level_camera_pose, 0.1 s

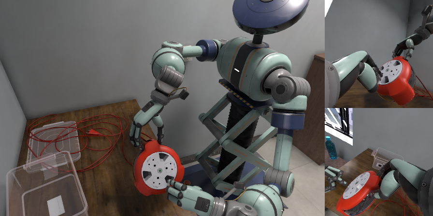R -38 490 516, 11 97 -20, -90 1 -44, 49, tips 19 15 124, 21 78 126, 3 80 126, -13 73 123. L 29 568 419, -64 35 68, 69 64 33, 0, tips 21 -44 80, 18 -48 125, 6 -43 74, -10 -40 66. Camera 708, 0 57 82, 100 -1 0
R491623379511597480410501456049t500500500i500500500m500500500r500500500 L507642355436535568569564533000t500500500i500500500m500500500r500500500

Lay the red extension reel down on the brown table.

R491622379511597479410501456034t502540488i499476494m501485496r501498500 L508644358438539569573561531000
